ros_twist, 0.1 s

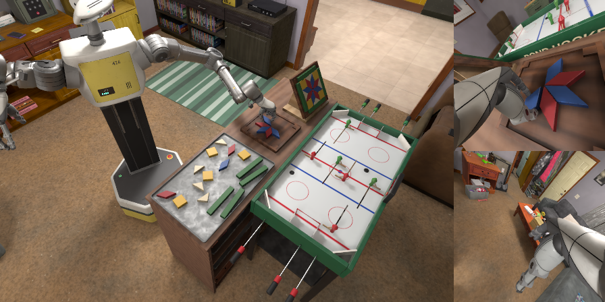R 376 -367 437, -1 0 -100, 91 -42 0, 104, tips 9 -10 133, 25 112 135, 7 113 135, -11 113 131. L 395 713 35, 0 1 -100, -52 -85 -1, 18, tips 15 -28 134, 17 -76 135, 7 -48 70, -11 -45 62. Base. Camera 1293 -21 1129, -56 30 -77, 46 89 0

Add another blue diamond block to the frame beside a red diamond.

right_twist: {linear: {x: 0.000, y: 0.000, z: 0.000}, angular: {x: 0.00, y: 0.00, z: 0.00}}
right_gripper: {position: 0.104}
right_thumb: {thumb_x: 0.000, thumb_y: 0.000, thumb_z: 0.000}
right_index: {index_x: 0.000, index_y: 0.000, index_z: 0.000}
right_middle: {middle_x: 0.000, middle_y: 0.000, middle_z: 0.000}
right_ring: {ring_x: 0.000, ring_y: 0.000, ring_z: 0.000}
left_twist: {linear: {x: 0.008, y: -0.005, z: -0.005}, angular: {x: 0.00, y: 0.00, z: 0.00}}
left_gripper: {position: 0.003}
left_thumb: {thumb_x: 0.000, thumb_y: 0.000, thumb_z: 0.000}
left_index: {index_x: 0.000, index_y: 0.000, index_z: 0.000}
left_middle: {middle_x: 0.000, middle_y: 0.000, middle_z: 0.000}
left_ring: {ring_x: 0.000, ring_y: 0.000, ring_z: 0.000}
cmd_vel: {linear: {x: 0.000, y: 0.000}, angular: {z: 0.00}}
